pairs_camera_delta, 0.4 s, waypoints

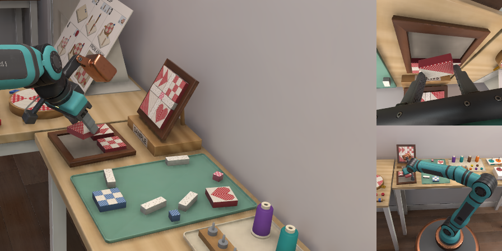R -256 -4 1265, 27 54 80, -81 -32 49, 56. Camera 635, 9 -90 -43

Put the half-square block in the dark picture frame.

position x=-37 y=-2 z=+38 rotation rx=-1.9 ry=+19.8 rz=+9.0 grip=-4
